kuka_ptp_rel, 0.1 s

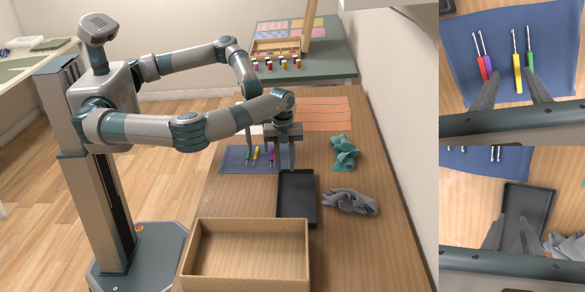R joints 98 30 -100 77 98 -85 -41, 715 -209 84, 0 1 -100, 100 -6 0, 32. L joints 97 15 -103 92 96 -78 -19, 613 6 39, 1 0 -100, -100 7 -1, 52. Torso joints 605. Base. Camera 711 -1421 895, -15 85 -50, 99 10 -13

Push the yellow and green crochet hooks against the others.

L: PTP_REL {A1 0.06, A2 0.30, A3 0.05, A4 1.37, A5 -0.22, A6 0.04, A7 1.08}
L: GRIP(56.4)
